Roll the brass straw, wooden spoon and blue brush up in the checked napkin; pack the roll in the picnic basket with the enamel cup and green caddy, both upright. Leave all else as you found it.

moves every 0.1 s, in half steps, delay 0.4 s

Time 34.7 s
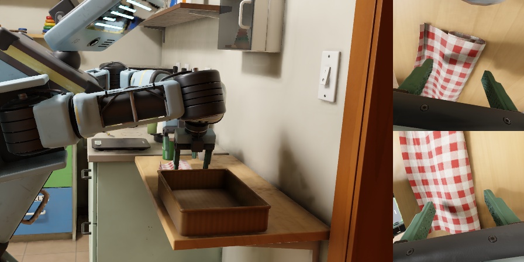C511 R501589557494596527597500524078e503523466 L491591593507596474597500524078e424528650

hold
hold
R500500500500500500497 L500500500500500500497
hold
R500500500500500500497 L500500500500500500497
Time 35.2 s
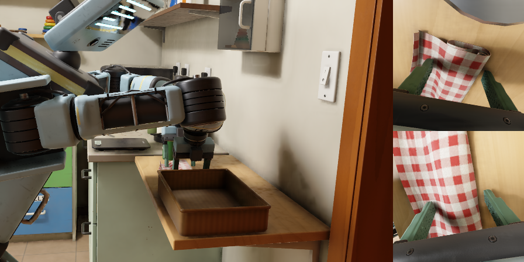C511 R500595557493596526597500525078e503527466 L491596593507596474597500525078e424531650

hold
R500498500500500500497 L500500500500500500497
Re498492499
R500500500500500500497 L500500500500500500497
L500500500
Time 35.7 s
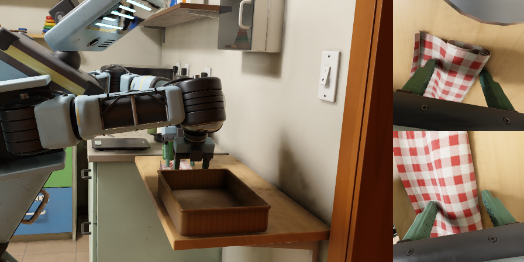C511 R500595557493596526597500525072e503527466 L491596593507596474597500525072e424531650

R500500500500500500497 L500500500500500500497
hold
R500500500500500500497 L500500500500500500497
hold
R500500500500500500497 L500500500500500500497
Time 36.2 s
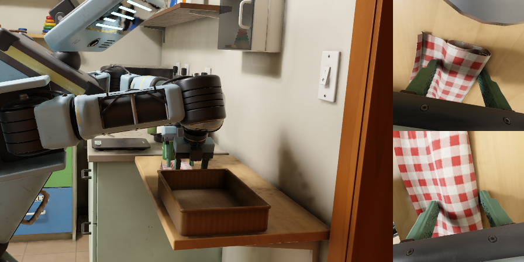C511 R500595557493596526597500525063e503526467 L491596593507596474597500525063e424531651

hold
R500500500500500500497 L500500500500500500497
hold
R500500500500500500497 L500500500500500500497
hold
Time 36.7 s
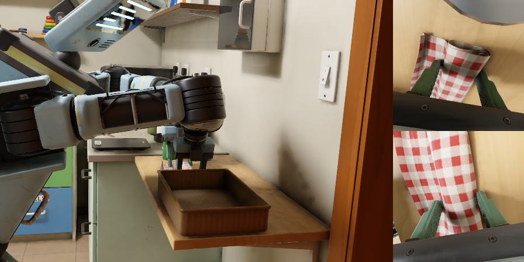C511 R500595557493596527597500525057e503526467 L491596593507596474597500525057e424531651

R500500500500500500497 L500500500500500500497
hold
R500500500500500500497 L500500500500500500497
hold
R501500498500500500497 L500500500500500500497
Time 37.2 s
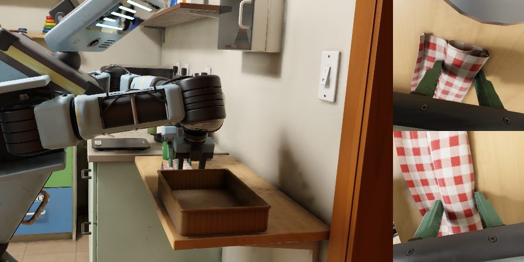C511 R500595557493596527597500525048e503526467 L491596593507596474597500525048e424531651

hold
R500500500500500500497 L500500500500500500497
hold
R500500500500500500497 L500500500500500500497
hold
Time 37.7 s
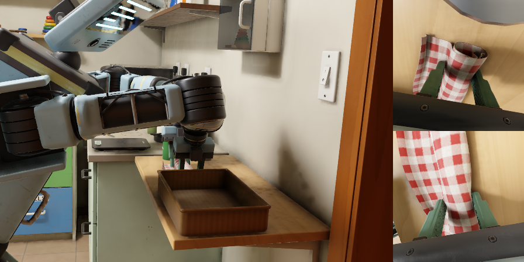C511 R500595557493596527597500525042e503526466 L491596593507596474597500525042e424531651

R500500500500500500497 L500500500500500500497
hold
R500500500500500500497 L500500500500500500497
hold
R500502500500500500497 L500500500500500500497
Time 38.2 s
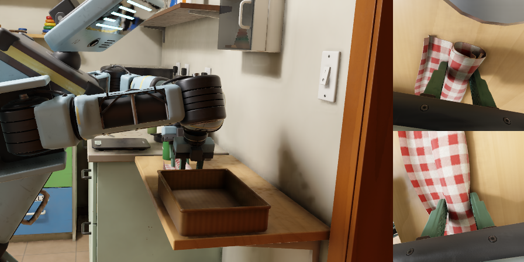C511 R500595557493596527597500525034e503526466 L491596593507596474597500525033e424531651

hold
R502502501 L500502500500500500497
hold
R500502500500500500497 L500500500500500500497
hold
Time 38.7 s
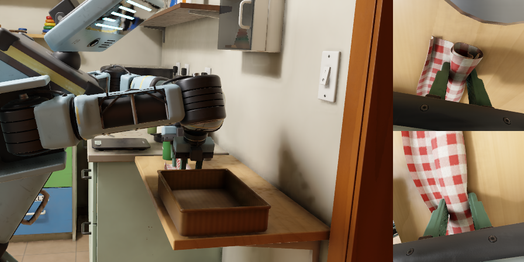C511 R500595557493596527597500525032e503526466 L491596593507596474597500525027e424531651

L504502501500500500497
L504502501
hold
R502500501500500500497 L500500500500500500497
hold
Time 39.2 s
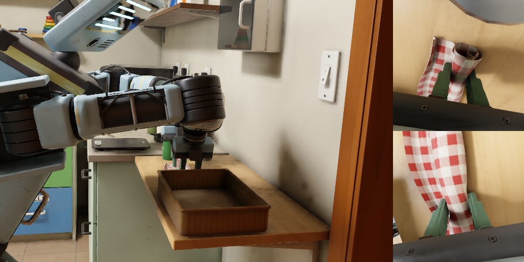C511 R500595557493596527597500525032e503526466 L490596593507596473597500524022e424531651

R498500499500500500497 L500500500500500500497
hold
R500500500500500500497 L500500500500500500497
hold
hold
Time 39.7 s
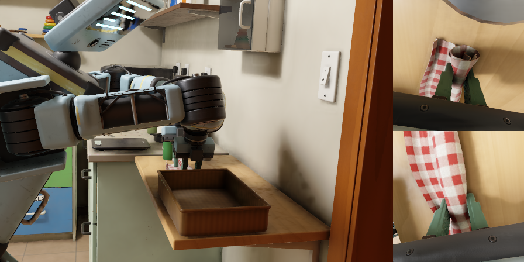C511 R500595557493596527597500525025e503526466 L491596593507596473597500524014e424531650

hold
R500492500 L500494500500500500497
R500482500 L500482500
R500464500 L502462499e499480498
R502446499 L502446499e497470497
R505428495 L504430495
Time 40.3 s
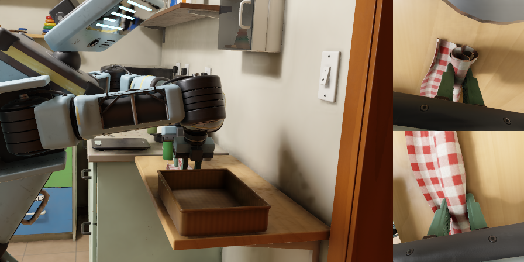C511 R500595557493596527597500524025e503526466 L491596593507596473597500524013e424531651

R507420491 L505420491
R510420486 L510420488
R516426480500500500497 L516426480
R531442465 L529442464
R541460449 L539458449
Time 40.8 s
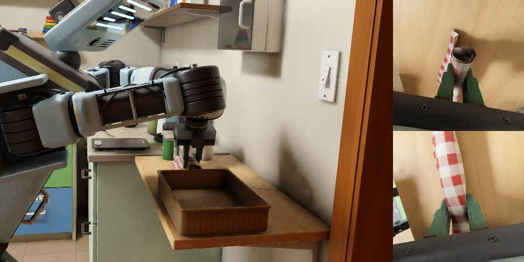C511 R501583556493596527597500524025e502520465 L491585593507596473597500524013e424526650

R542474433e498490439 L540474430e556472455
R533486420501500498500 L533486418e555474453
R518494412 L519492410501498498500e550480454
R512498406501500498500 L510498405499498496500e546482453
R509500403499500498500 L507500402499500496500e546482448
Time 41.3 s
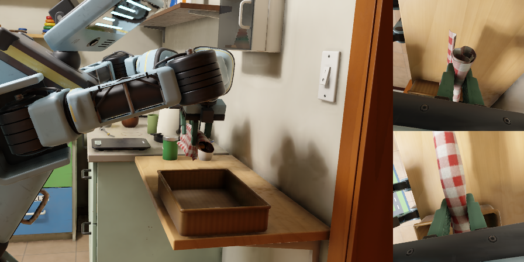C511 R507565548493596527597500524024e501514457 L498567585507596473597500524013e432518644

R509500403499498496500 L507500402e547482443
R508500405 L507500402501500496500
R506500404501500498500 L507502402
R506504404501500498500 L506504404499500496500
R509508409501500496500 L507506407
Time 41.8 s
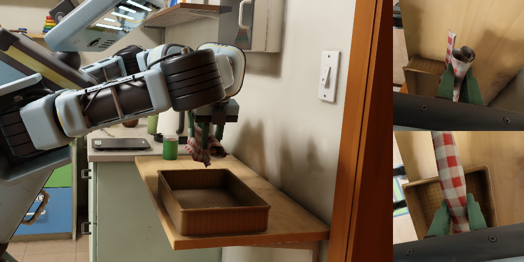C511 R513563526495596528597498524024e499514433 L503565563508596474597498525013e446512630

R510518420501500496500e463520433 L509518417499500496500e533494434
R511528432499500496500 L511530432502500494500
R509528455499500496500 L509530455502500494500
R507524475 L508522473
R503512490 L503512488
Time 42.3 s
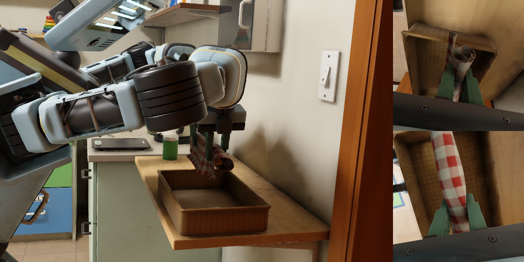C511 R515564497498596529597494525024e490519409 L506565534511596475597495525013e458509612

R501504498
hold
hold
hold
hold
